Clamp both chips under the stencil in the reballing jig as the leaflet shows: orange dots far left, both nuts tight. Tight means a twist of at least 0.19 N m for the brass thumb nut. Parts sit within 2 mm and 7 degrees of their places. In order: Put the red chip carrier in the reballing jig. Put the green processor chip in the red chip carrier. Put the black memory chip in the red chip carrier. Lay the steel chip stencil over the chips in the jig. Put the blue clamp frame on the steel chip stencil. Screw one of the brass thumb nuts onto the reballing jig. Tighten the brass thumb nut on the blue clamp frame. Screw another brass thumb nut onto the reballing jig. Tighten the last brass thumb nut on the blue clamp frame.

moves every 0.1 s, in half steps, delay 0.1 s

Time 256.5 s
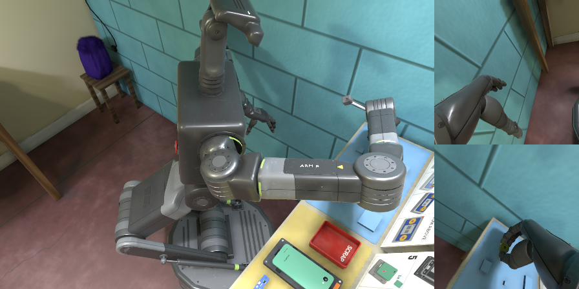C549 R614712433500600498568502573016t515530624i524561625m506561625r490543556l478542550e570645342 L527770501500600500400500492096t515512623i521394624m504394625r487393622l472396602e483669554

R486488469500420500500e496568470
R486490467500416500500t504520494
R486494463500412500500
R486494461500406500500
R486494461500404500500
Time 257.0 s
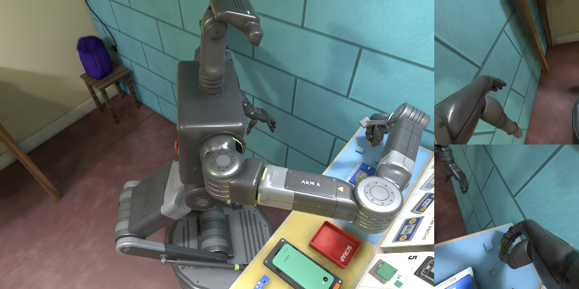C549 R610709424501600499499501600016t515530624i524561625m506561625r490543556l478542550e569658336 L527770501500600500400500492096t515512623i521394624m504394625r487393622l472396602e483669554

R486494463500404500500e513510549
R484494463500406500500e515500557
R484494463498406500500e513488563
R484494463498404500500e512484567
R484496463498404500500e510484568
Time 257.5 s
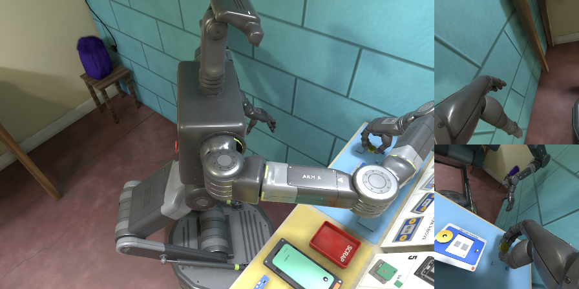C549 R607708415501600501428500570016t516530624i524561625m506561625r490543556l478542550e572661347 L527771501500600500400500492096t515512623i521394624m504394625r487393622l472396602e483669554

R484498463498404500500e505488562
R486500461496406498500e503486552
R486500461496408498500e502472542
R488500463496412498500e500464530
R490500468498426498500e499462518
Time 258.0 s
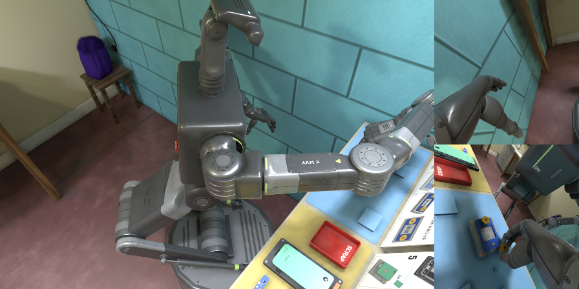C549 R604709406501600502400501498016t516530624i524561625m506561625r490543556l478542550e573657359 L527770501500600500400500492096t515512623i521394624m504394625r487393622l472396602e483669554

R491504474498442500500e499470510
R493506480498460500500e498482504
R495504486498478500500e500492502
hold
hold
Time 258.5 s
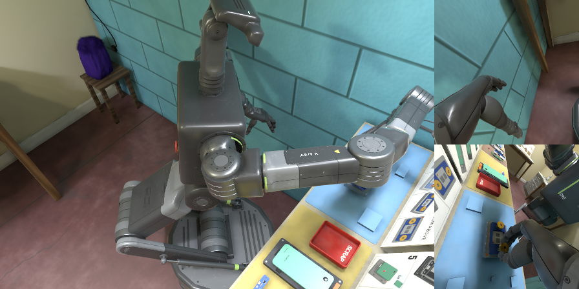C549 R603710401500600501408501462016t516530624i524561625m506561625r490543556l478542550e573651361 L527771501500600500400500492096t515512623i521394624m504394625r487393622l472396602e483669554

hold
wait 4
R500500500t502520493i497488496m500493497
R500502500
R500502500500498500500
hold
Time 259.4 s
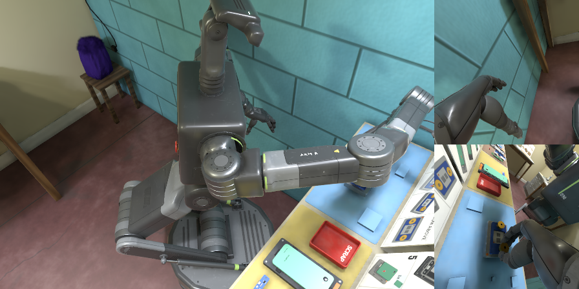C549 R603710401500600501408501462016t515530624i523562626m506561625r490543556l478542550e573651361 L527770501500600500400500492096t515512623i521394624m504394625r487393622l472396602e483669554

hold
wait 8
Rt501519493
hold
hold
hold
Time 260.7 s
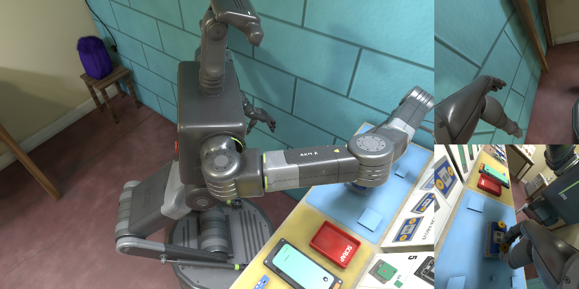C549 R603710401500600501408501461016t514531624i523562626m506562625r490543556l478542550e573651361 L527771501500600500400500492096t515512623i521394624m504394625r487393622l472396602e483669554

hold
R500498496
hold
R500498496
hold
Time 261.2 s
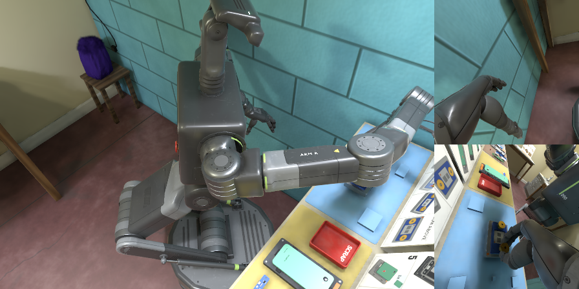C549 R604710401500600501408501461016t514531624i523561626m506562625r490543556l478542550e573651361 L527771501500600500400500492096t515512623i521394624m504394625r487393622l472396602e483669554

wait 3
Rt504519494
hold
hold
R500502496
R500506496
R500510496
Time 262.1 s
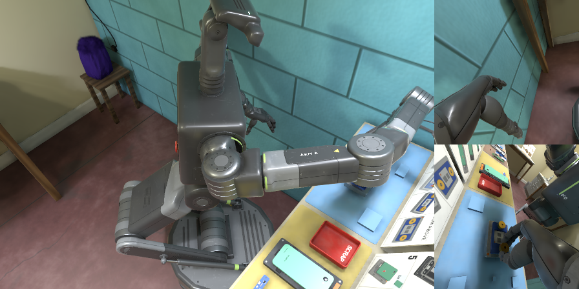C549 R604711401500600501408501461016t515530624i523562626m506562625r490543556l478542550e573651361 L527770501500600500400500492096t515512623i521394624m504394625r487393622l472396602e483669554

R498508498
R498508500
hold
hold
hold
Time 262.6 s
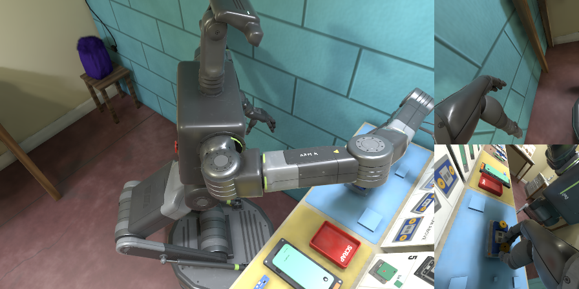C549 R604712401500600501408501461016t515530624i523562626m506561624r490543556l478542550e573652362 L527770501500600500400500492096t515512623i521394624m504394625r487393622l472396602e483669554

hold
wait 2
R498502498
R498498498
R498494498t501519494i499487495m500494498
R498492498
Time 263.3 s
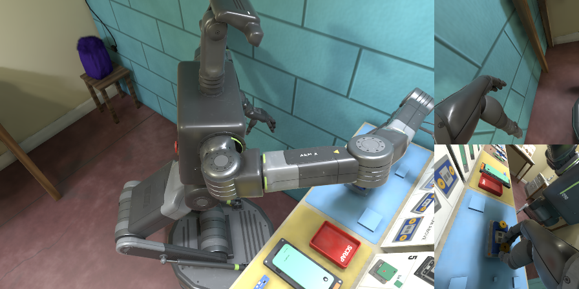C549 R604711401500600501408501461016t515530624i523562626m506561624r490543556l478542550e573652361 L527771501500600500400500492096t515512623i521394624m504394625r487393622l472396602e483669554

R498492498
hold
hold
hold
Rt505519494m500492497
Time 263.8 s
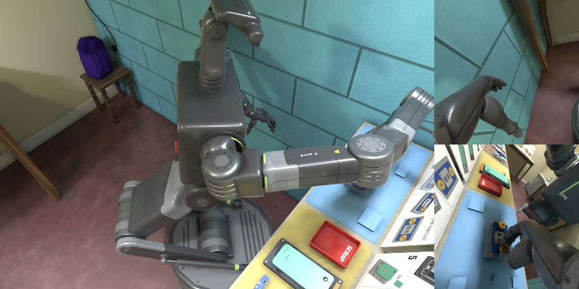C549 R604710401500600501408501461016t513530624i525560625m506562625r490543556l478542550e573652361 L527770501500600500400500492096t515512623i521394624m504394625r487393622l472396602e483669554

hold
hold
R498502498
R498504498
R498508498
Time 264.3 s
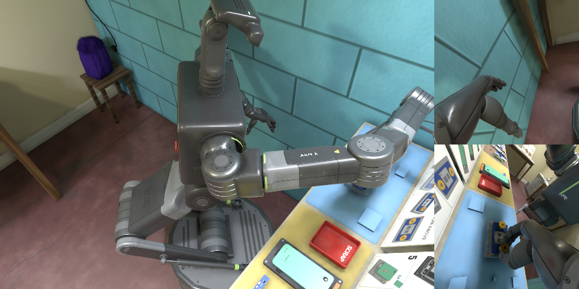C549 R604711401500600501408501461016t514530624i525560625m506562625r490543556l478542550e573652361 L527770501500600500400500492096t515512623i521394624m504394625r487393622l472396602e483669554

R498506498
R498504498
R498504498
hold
hold
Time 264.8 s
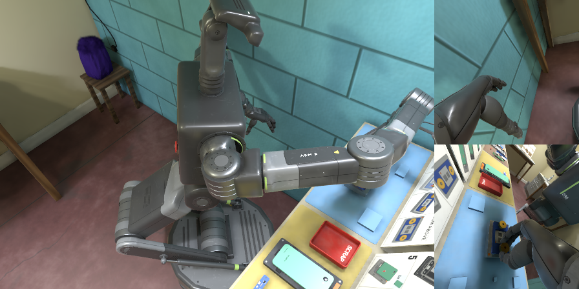C549 R604711401500600501408501461016t515530624i525560625m506561625r490543556l478542550e573652361 L527770501500600500400500492096t515512623i521394624m504394625r487393622l472396602e483669554

hold
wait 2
R498500498
R498496498t505520494i497488496m500494498
R498492498
R500488498
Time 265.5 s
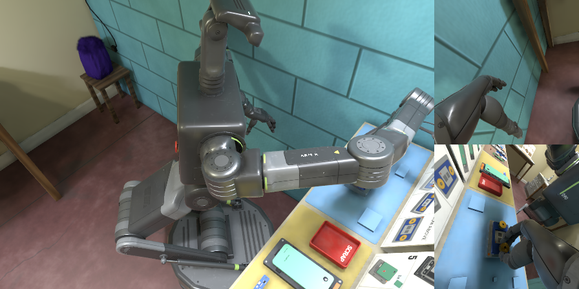C549 R604711401500600501408501461016t515530624i525561625m506561625r490543556l478542550e573652361 L527771501500600500400500492096t515512623i521394624m504394625r487393622l472396602e483669554

hold
hold
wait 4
Rt502519493i497486495
hold
hold
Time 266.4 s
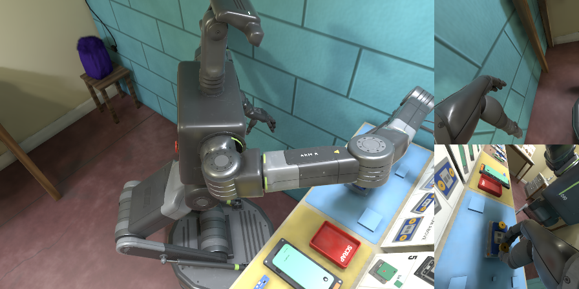C549 R604710401500600501408501461016t516530624i524561626m506562625r490543556l478542550e573652361 L527770501500600500400500492096t515512623i521394624m504394625r487393622l472396602e483669554

R496500498
R496500500
hold
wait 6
R498502498
R498508498
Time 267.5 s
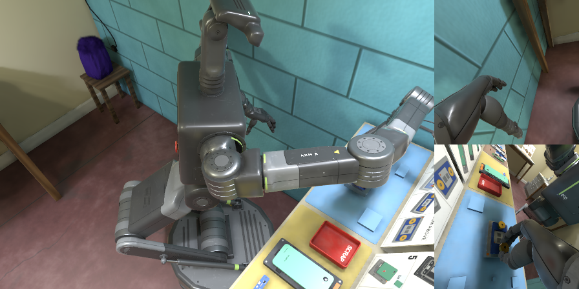C549 R604710401500600501408501461016t516530624i524561625m506562625r490543556l478542550e573652361 L527770501500600500400500492096t515512623i521394624m504394625r487393622l472396602e483669554

R498510498
R498508498
hold
hold
hold
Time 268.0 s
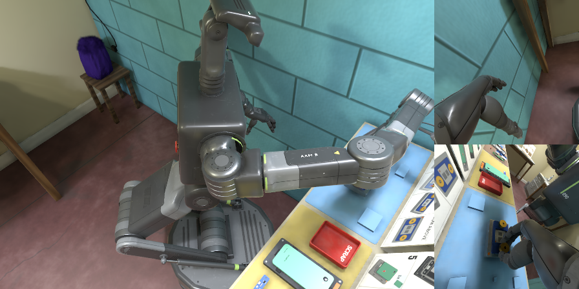C549 R603712401500600501408501461016t516530624i524561625m506562625r490543556l478542550e573653361 L527771501500600500400500492096t515512623i521394624m504394625r487393622l472396602e483669554

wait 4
R498498498502528498500e501496490
R498498498502560498500
R498498498502592498500
R498498498500610500500e494508424
R498498498500620500500
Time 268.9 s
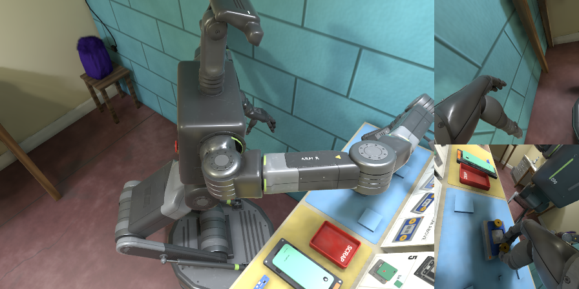C549 R603712401502600501400502494016t515530624i524560625m506562625r490543556l478542550e573654356 L527770501500600500400500492096t515512623i521394624m504394625r487393622l472396602e483669554

R498498498502626500500e478496387
R498498498502624500500
R500498500502626500500e460484386
R500498500502626498500
R500498498502622498500e451462408
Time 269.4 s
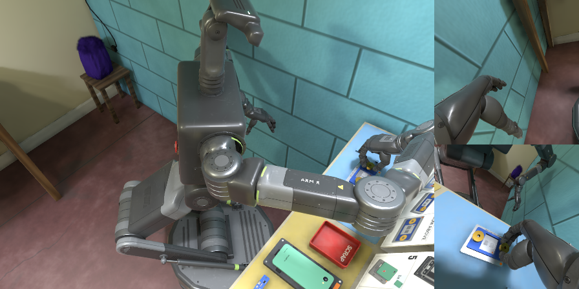C549 R602713402501600498443502582016t515530624i524560625m506562625r490543556l478542550e567653331 L527770501500600500400500492096t515512623i521394624m504394625r487393622l472396602e483669554

R498498498502612498500
R500498498502600498500e466432464
R500498500502590498500e476410493
R500498500502574500500
R500498498502562500500
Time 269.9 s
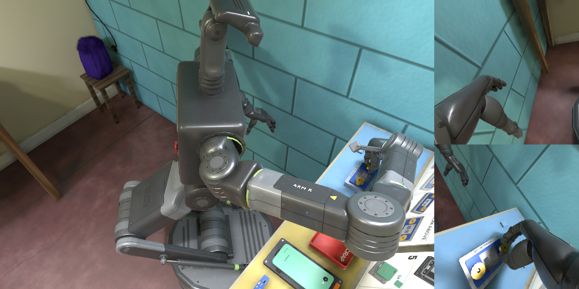C549 R603713402500600498523502597016t515530624i524560625m506562625r490543556l478542550e558639317 L527770501500600500400500492096t515512623i521394624m504394625r487393622l472396602e483669554

R500498498500556500500e492426536
R498498498500554500500e495452528
R498500498500560502500e502496506
R498500498500570500500e512536491
R500498498500578500500e520556491
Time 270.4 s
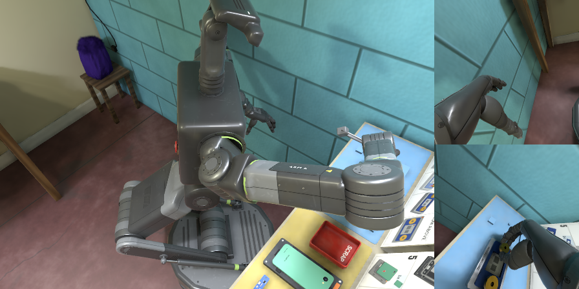C549 R603713403499600499571501571016t514530624i524560625m506562625r490543556l478542550e556625322 L527770501500600500400500492096t515512623i521394624m504394625r487393622l472396602e483669554

R500498498500588498500t505519494m500492497e529550515
R500498496500606500500
R500498496500618500500
R500498498500624500500e541498604
R500498498500624500500
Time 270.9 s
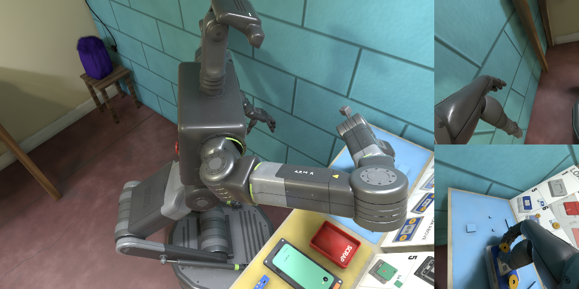C549 R604712403499600500600501499016t516530624i524560625m507561625r490543556l478542550e563634329 L527770501500600500400500492096t515512623i521394624m504394625r487393622l472396602e483669554

R498498496498624500500e530502609
R498498496498614500500e521504595
R498498498498592500500
R498498498500560500500
hold
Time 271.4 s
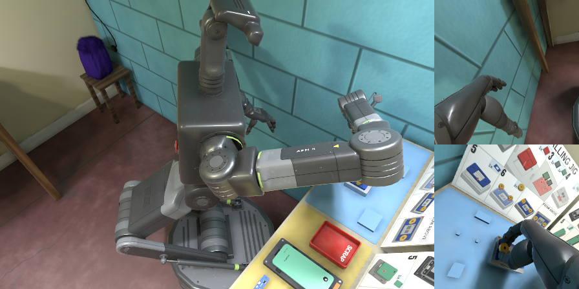C549 R604712402499600500557500418016t516530624i524560625m507561625r490543556l478542550e570635352 L527771501500600500400500492096t515512623i521394624m504394625r487393622l472396602e483669554

Rt502510498i498494498m500497499
R498498498500496500500t500501500i500499500m500500501
R498500498500482500500t500499500i500501500m500501500
R498500498500460500500t500499500i500502500m500502500e493484476
R500500498500432502500t500498499m500502499
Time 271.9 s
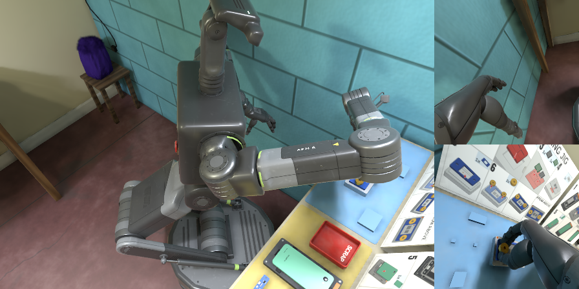C549 R604712402499600500550501413019t516528624i524561626m507562626r490543556l478542550e570636353 L527770501500600500400500492096t515512623i521394624m504394625r487393622l472396602e483669554

R500498498502404500500t500498500i500502500m500503500
R498500496502386500500t499492500i500510500m500509500r500499504l500499503e475484411
R498498498502378500500
R498496498500376500500t499496500r500498507l501498506
R500494500500376500500r500500504l501499503e461508400
